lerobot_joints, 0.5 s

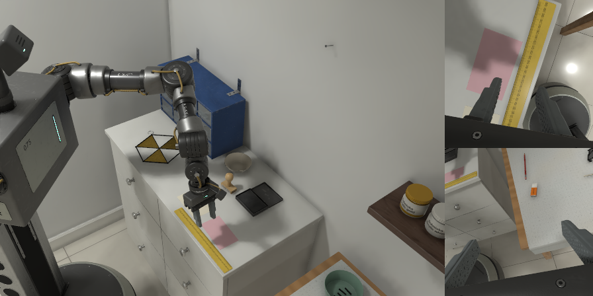R joints 10 83 -8 98 -54 24 -114, 492 -498 201, 49 57 -66, 68 -72 -12, 110. L joints 95 12 -113 88 -59 -1 -55, 580 71 96, 16 -14 -98, -66 -75 0, 46. Torso joints 749. Camera 756 -822 1191, -11 75 -65, 99 16 2
{"right_j1.pos": 10.1, "right_j2.pos": 83.2, "right_j3.pos": -8.3, "right_j4.pos": 98.0, "right_j5.pos": -53.7, "right_j6.pos": 24.1, "right_j7.pos": -114.5, "right_grip.pos": 100, "left_j1.pos": 95.2, "left_j2.pos": 12.2, "left_j3.pos": -112.6, "left_j4.pos": 88.1, "left_j5.pos": -58.6, "left_j6.pos": -1.4, "left_j7.pos": -54.8, "left_grip.pos": 42, "t1.pos": 749.3}

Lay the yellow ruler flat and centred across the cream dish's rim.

{"right_j1.pos": 9.8, "right_j2.pos": 83.3, "right_j3.pos": -8.2, "right_j4.pos": 98.0, "right_j5.pos": -53.5, "right_j6.pos": 24.1, "right_j7.pos": -114.4, "right_grip.pos": 100, "left_j1.pos": 92.4, "left_j2.pos": 9.7, "left_j3.pos": -113.6, "left_j4.pos": 87.0, "left_j5.pos": -57.0, "left_j6.pos": -3.1, "left_j7.pos": -57.2, "left_grip.pos": 42, "t1.pos": 749.5}
